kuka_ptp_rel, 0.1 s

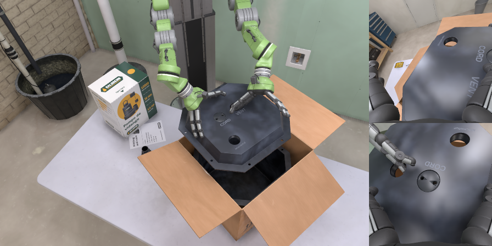R joints 11 20 53 37 72 -111 82, 696 -171 522, 37 52 -77, 67 -72 -17, 126, tips 18 -101 127, 18 103 128, -18 103 128, -18 -107 125. L joints -13 22 53 30 33 -60 62, 793 -28 562, 73 -41 -55, -64 -69 -35, 126, tips 19 101 127, 18 -101 129, -18 -101 129, -18 114 117. Torso joints 744. Camera 1373 -422 1387, -62 12 -78, 30 95 -9

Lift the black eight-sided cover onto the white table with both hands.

R: PTP_REL {A1 1.42, A2 -4.68, A3 2.69, A4 2.52, A5 1.65, A6 -1.08, A7 -0.04}
R: SET_ring({ring_x 0.0, ring_y -1.4, ring_z -1.4})
L: PTP_REL {A1 -1.35, A2 -4.20, A3 2.64, A4 2.49, A5 -1.42, A6 -0.36, A7 1.36}
